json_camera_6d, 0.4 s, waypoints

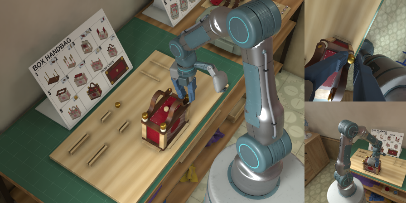R 141 -16 1635, 15 69 71, 89 23 -40, 20. Camera 1404, 0 -65 -76
{"arm": {"position": [0.141, -0.016, 1.635], "rotation": [0.441, -0.689, 0.575, 0.885, 0.229, -0.405], "gripper": 0.020}}

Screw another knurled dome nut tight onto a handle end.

{"arm": {"position": [0.134, -0.012, 1.632], "rotation": [0.978, -0.160, 0.137, 0.208, 0.636, -0.743], "gripper": 0.000}}
